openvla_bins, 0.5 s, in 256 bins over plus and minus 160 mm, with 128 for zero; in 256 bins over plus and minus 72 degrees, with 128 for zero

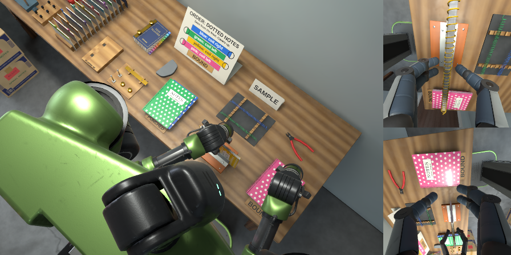R 307 197 1104, 1 34 94, -68 69 -25, 37, tips 0 -27 145, 12 26 147, -12 26 147. L 111 65 1247, 2 35 94, 68 -69 25, 32, tips 0 25 145, 12 -24 147, -12 -24 146. Base. Camera 1336, -1 -35 -94

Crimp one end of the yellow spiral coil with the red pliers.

128 128 128 128 128 128 74 128 128 128 128 128 128 128 128 128 128 130 131 128 128 128 28 128 123 128 128 134 128 128 133 128 128 128 128
